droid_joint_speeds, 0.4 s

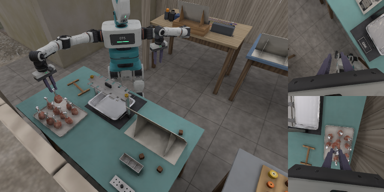R joints 108 40 -102 30 -83 102 -58, 573 -499 294, 0 0 -100, 73 -69 0, 24. L joints 110 65 -82 123 -68 107 -99, 340 271 300, 0 0 -100, 33 -94 0, 38. Torso joints 389. Base. Camera 1519 29 1091, -71 8 -70, 11 99 -1

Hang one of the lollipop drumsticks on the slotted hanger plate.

[0.00, 0.00, 0.00, 0.00, 0.00, 0.00, 0.00, 0.84, 0.00, -0.01, 0.00, 0.00, 0.00, 0.00, 0.00, 0.70, 0.000, -0.049, -0.006, 0.480]
